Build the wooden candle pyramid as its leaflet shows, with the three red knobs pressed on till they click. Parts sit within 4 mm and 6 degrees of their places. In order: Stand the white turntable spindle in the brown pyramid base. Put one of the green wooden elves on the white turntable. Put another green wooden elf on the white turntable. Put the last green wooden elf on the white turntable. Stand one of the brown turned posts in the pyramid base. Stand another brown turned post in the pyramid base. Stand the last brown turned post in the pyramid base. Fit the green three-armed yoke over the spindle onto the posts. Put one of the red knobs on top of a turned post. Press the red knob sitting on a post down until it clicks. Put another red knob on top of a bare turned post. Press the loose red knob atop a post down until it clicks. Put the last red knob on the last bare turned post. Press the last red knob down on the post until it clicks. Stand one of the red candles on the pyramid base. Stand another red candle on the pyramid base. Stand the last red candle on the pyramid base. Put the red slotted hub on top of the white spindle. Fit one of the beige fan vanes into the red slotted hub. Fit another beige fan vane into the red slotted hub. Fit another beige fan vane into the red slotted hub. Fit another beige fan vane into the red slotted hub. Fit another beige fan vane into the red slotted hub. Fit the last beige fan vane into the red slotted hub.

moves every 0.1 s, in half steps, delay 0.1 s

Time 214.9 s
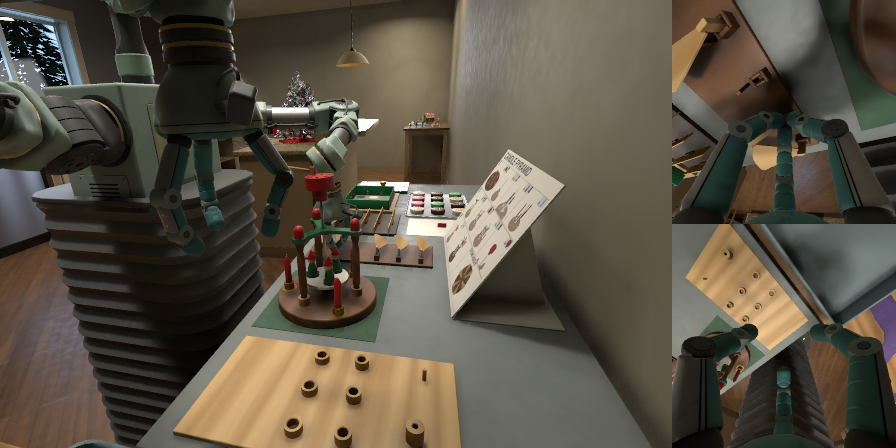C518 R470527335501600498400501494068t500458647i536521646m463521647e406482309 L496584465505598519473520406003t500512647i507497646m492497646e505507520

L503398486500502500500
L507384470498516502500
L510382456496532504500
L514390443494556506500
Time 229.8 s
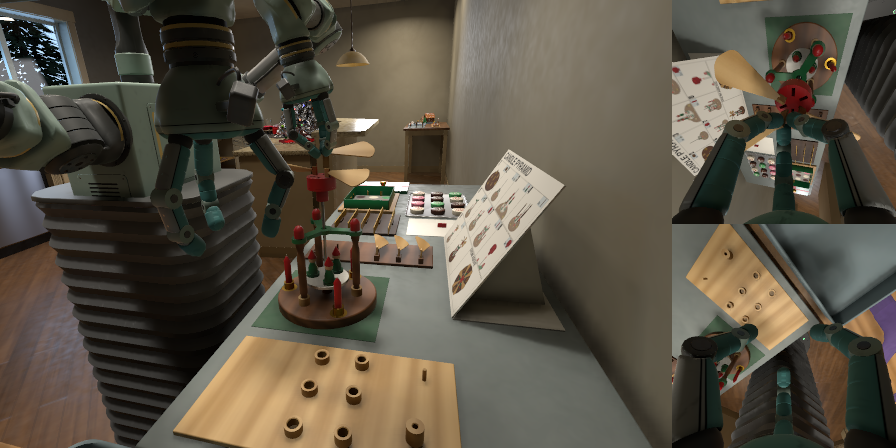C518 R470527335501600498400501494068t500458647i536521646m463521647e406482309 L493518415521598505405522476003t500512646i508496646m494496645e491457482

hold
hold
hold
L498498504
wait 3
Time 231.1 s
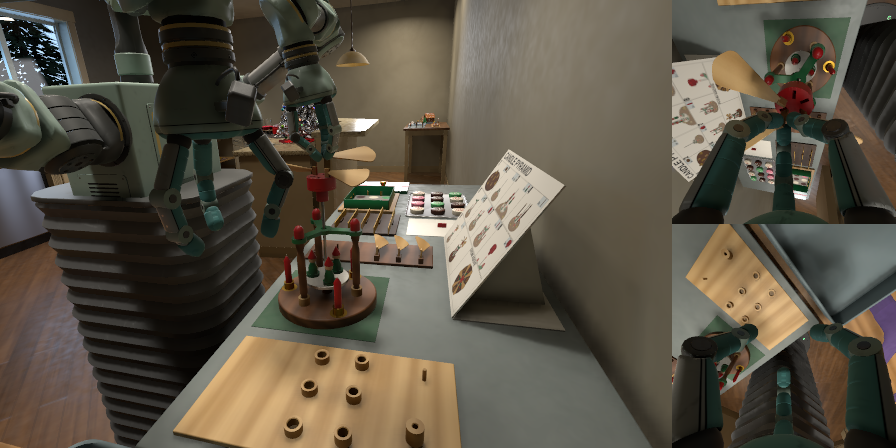C518 R470527335501600498400501494068t500458647i536521646m463521647e406482309 L494520415517599503405517474003t500512646i508496646m494496645e493459484

L504508506
L500508506498500502500
L500506506
L498506504
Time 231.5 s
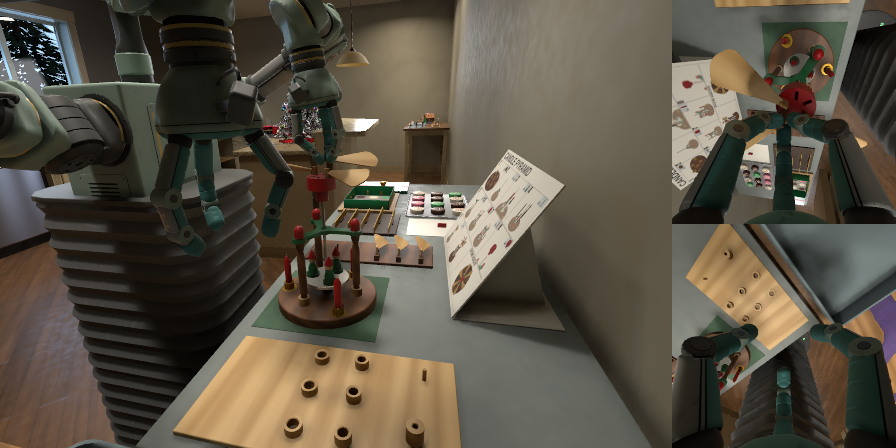C518 R470527335501600498400501494068t500458647i536521646m463521647e406482309 L494521416514599502405514473003t500512646i508496646m494496645e494461485

L498508502
L498510502i489501494
L498512502
L498512502
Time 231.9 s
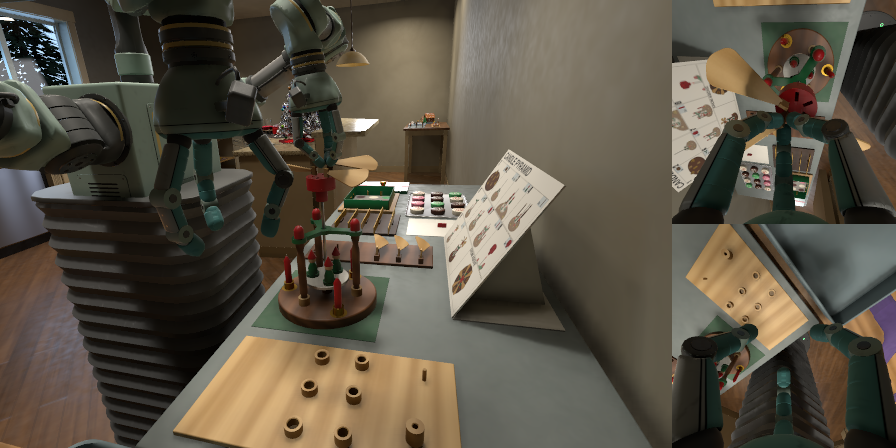C518 R470527335501600498400501494068t500458647i536521646m463521647e406482309 L495523416514599502405514473003t500512646i509495646m494496645e495462485

L498514502500498500500
L498514504
L498512504
L498508504
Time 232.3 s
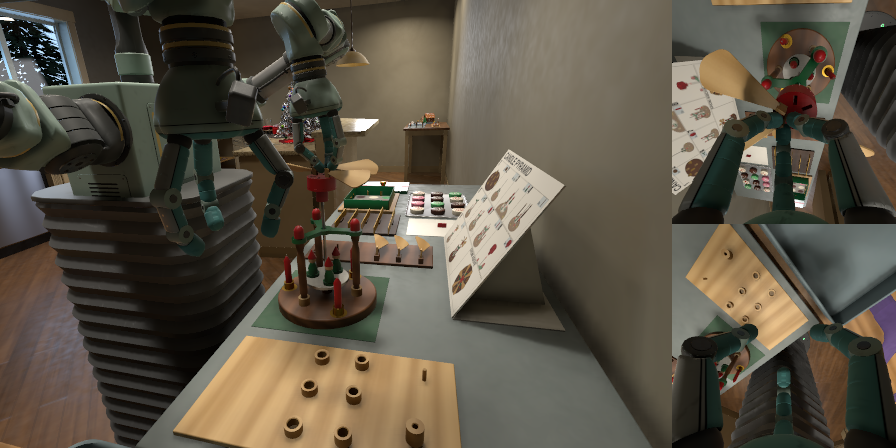C518 R470527335501600498400501494068t500458647i536521646m463521647e406482309 L495526416514599502405514473004t500512646i509495646m494496645e495463485

hold
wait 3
Li494501497m507500497
Li499500500m501500500
Lt500502500i501499500m499499500
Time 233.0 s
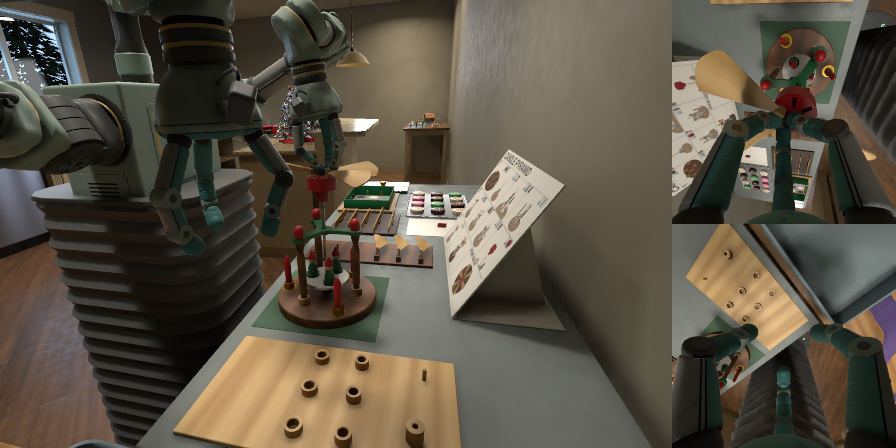C518 R470527335501600498400501494068t500458647i536521646m463521647e406482309 L495526416514599502405514473004t500512646i510495646m494496645e495464485

L498494502t500503500i502498500m498498500
L498476504t500503500
L498460510500498500500
L500462540500484500500m499500500
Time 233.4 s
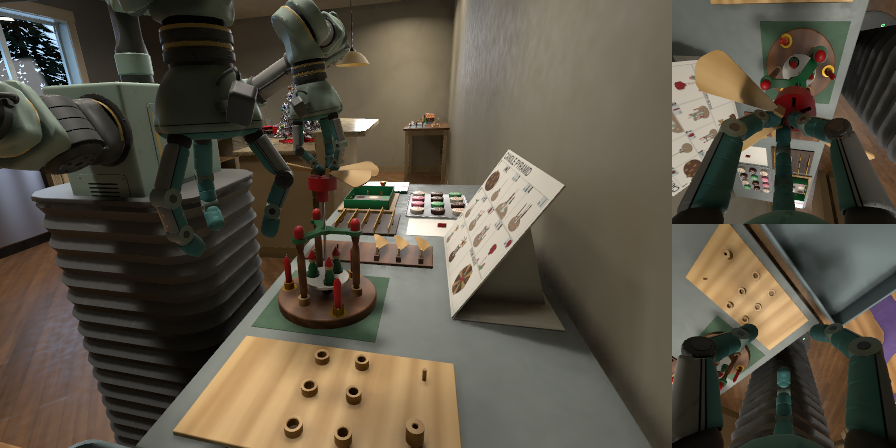C518 R470527335501600498400501494068t500458647i536521646m463521647e406482309 L495525416514599502405514473009t500515646i512493646m492494646e495462485

L505480574500466502500m497499500
L524512601502444502500m496499500
L546542614502430502500i501500501m496499501
L568562611504422502500i501499501
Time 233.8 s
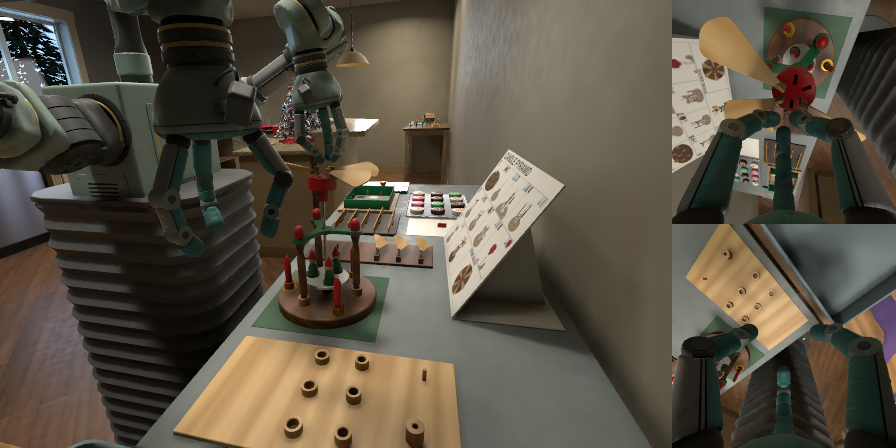C518 R469526335501600498400501494068t500458647i536521646m463521647e406482309 L496523426513599505411514456011t500515646i512493646m489493645e496462496

L580570607504418502500
L588572601506418500500e525560565
L590574597508418498500
L588582591508422496500
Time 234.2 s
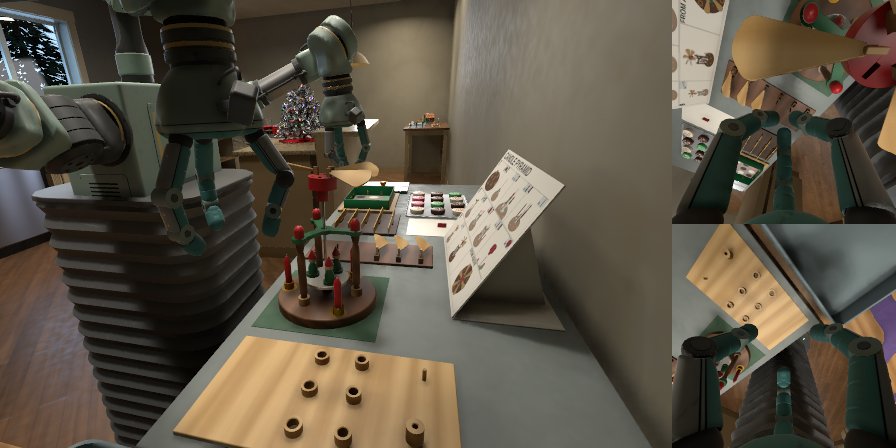C518 R470527335501600498400501494068t500458647i536521646m463521647e406482309 L509534443508599512438514423013t500515646i513492647m488493646e500471507

L581596583508430496500
L565614566506450496500
L546630548
L525640529
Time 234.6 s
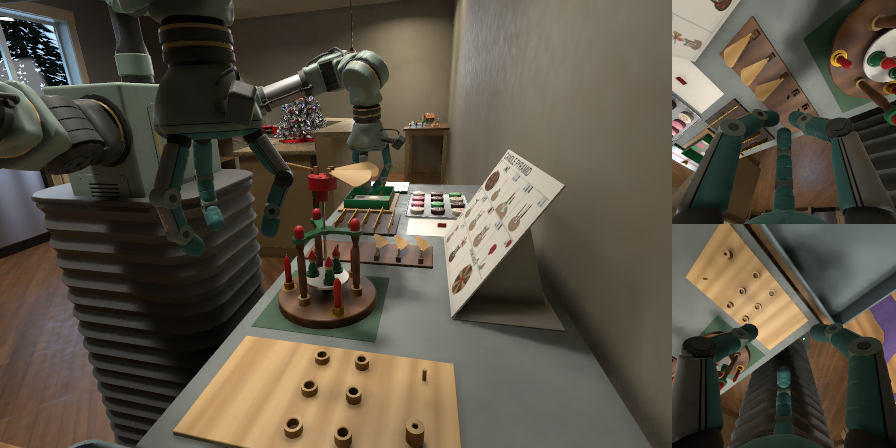C518 R470526335501600498400501494068t500458647i536521646m463521647e406482309 L521549455505598518470518407013t500515646i513492647m488493646e503482513

L511640516
L502626506
L498604502
L498576500
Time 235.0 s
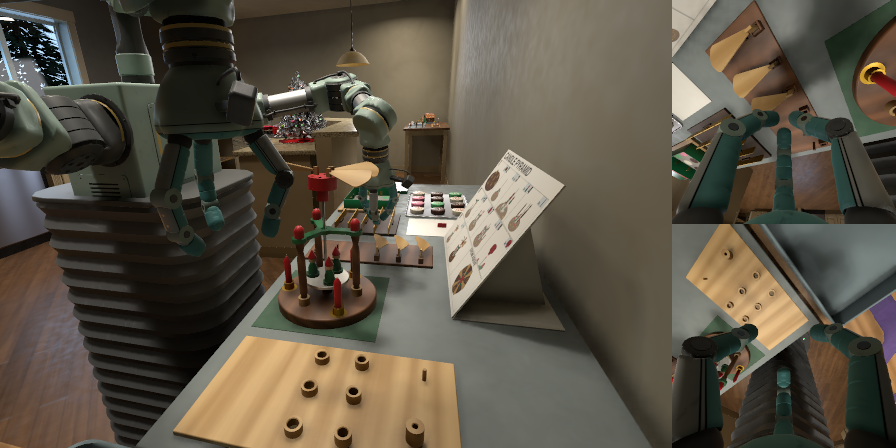C518 R470527335501600498400501494068t500458647i536521646m463521647e406482309 L524571457504598519472519406013t500515646i513492647m488493646e506495513

L498550502
L496528502
hold
hold
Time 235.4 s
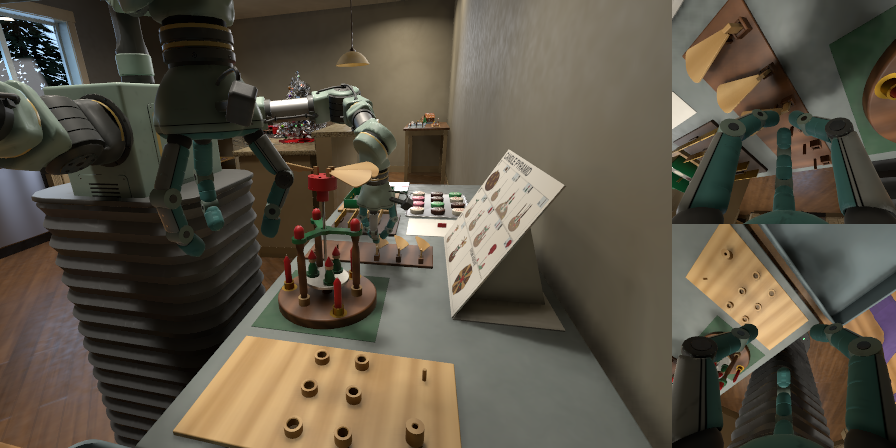C518 R470527335501600498400501494068t500458647i536521646m463521647e406482309 L523579457505598519472519406013t500515646i513492647m488493646e506499512

hold
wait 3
L500514504
L500530504500498500500
L500540504
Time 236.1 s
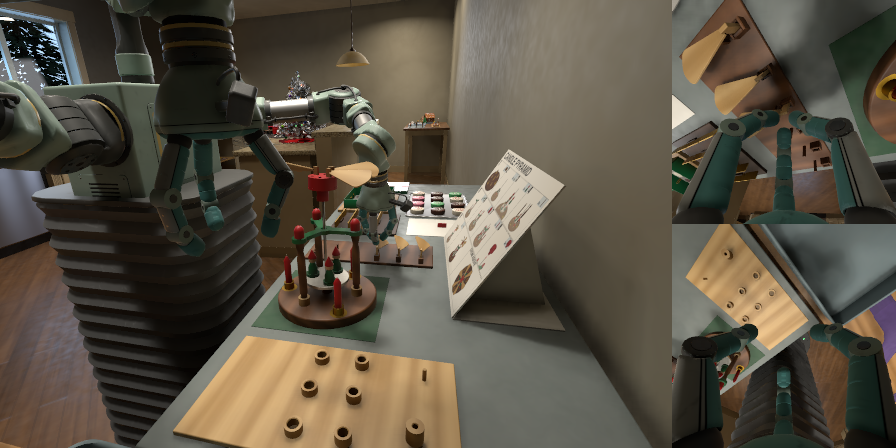C518 R470527335501600498400501494068t500458647i536521646m463521647e406482309 L523580457505598519472519406013t500515646i513492647m488493646e506501512

L498540502
L498528502
hold
hold
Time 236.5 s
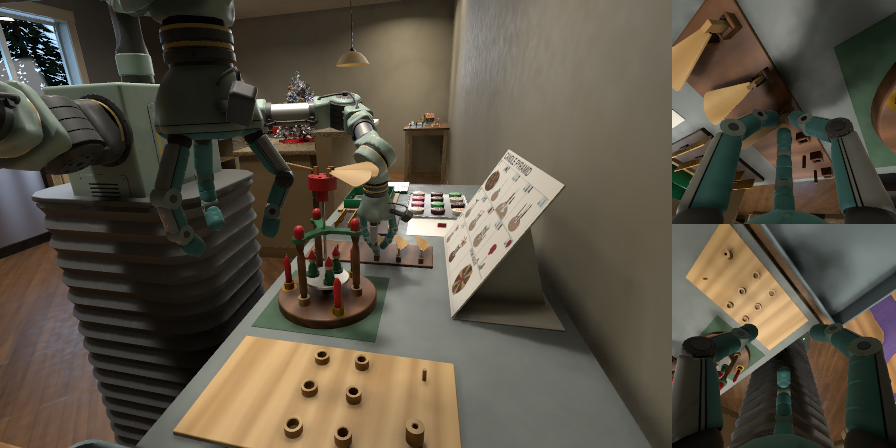C518 R470527335501600498400501494068t500458647i536521646m463521647e406482309 L523586457504598519473519406013t500515646i513492647m488493646e506504511

hold
hold
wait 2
Lt500497500i494504498m506504498
hold
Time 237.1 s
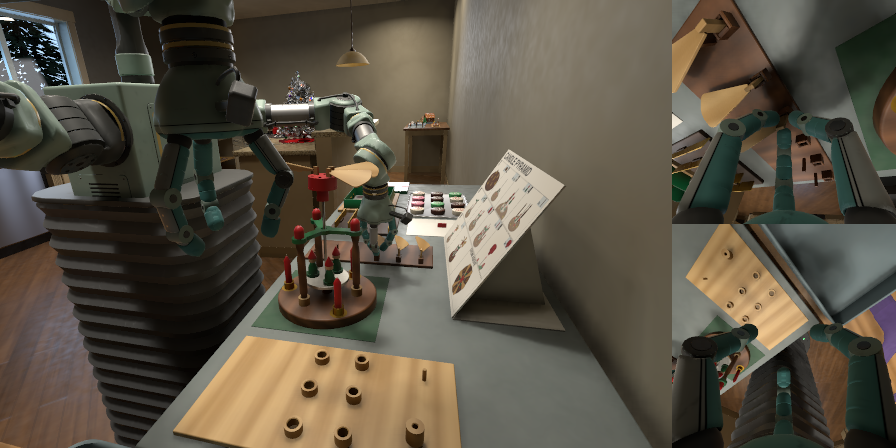C518 R470527335501600498400501494068t500458647i536521646m463521647e406482309 L523587457505598519473519406012t500515646i512493646m488493646e506505511

Li494504498m506503498
Li494504498m506502499
Li493503498m506501499
Lm507500499
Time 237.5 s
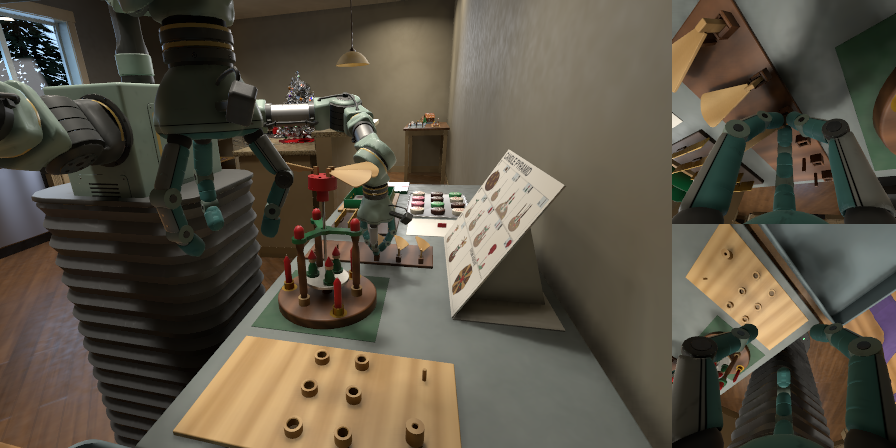C518 R470527335501600498400501494068t500458647i536521646m463521647e406482309 L523587457505598519473519406004t500512646i508496646m492497646e506505511

Li492502497m508500498
Li490502496m510499497
Li488502494m513500494
Lm514499494
hold
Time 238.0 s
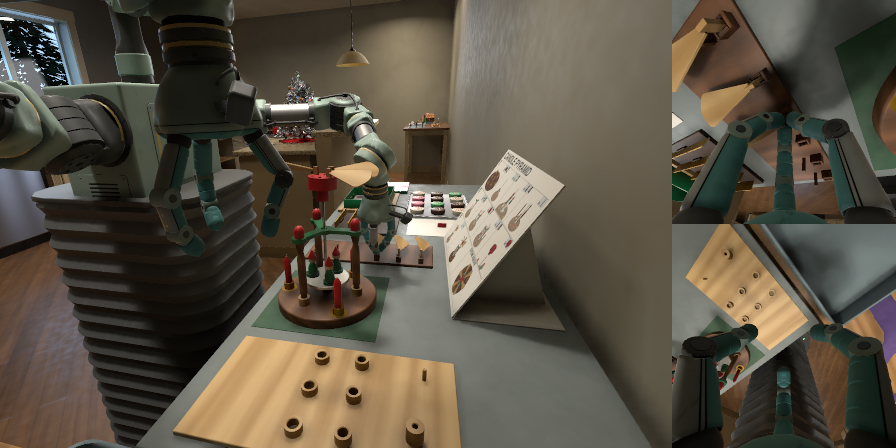C518 R470527335501600498400501494068t500458647i536521646m463521647e406482309 L523587457505598519473519406003t500512646i508496646m492497647e506504511

hold
L500478502
L500454502
L500418502
L498390502
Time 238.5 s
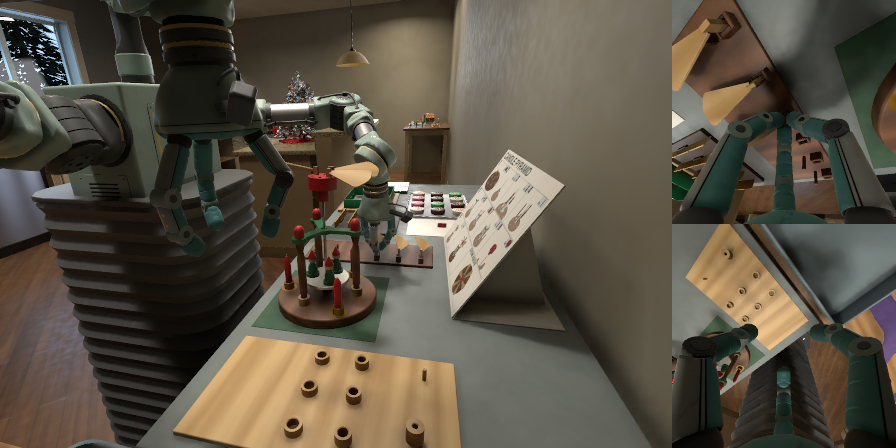C518 R470527335501600498400501494068t500458647i536521646m463521647e406482309 L524583457505598519473519406003t500512646i508496647m493496647e506501512

L496368504
L494358502e486416511
L488356496
L477362487498496500500
